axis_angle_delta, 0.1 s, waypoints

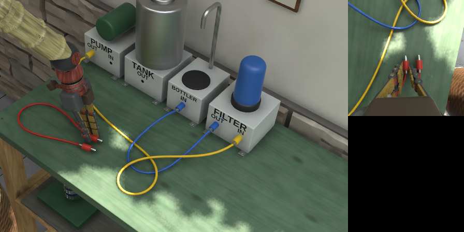R 415 -247 24, -2 -22 -98, -100 5 1, 17. Camera -573 -788 1229, 68 20 -71, 34 -94 7

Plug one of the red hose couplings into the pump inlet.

position: 1.0 0.6 4.0; rotation: -0.04 1.00 -0.07 0.5; gripper: 0.0
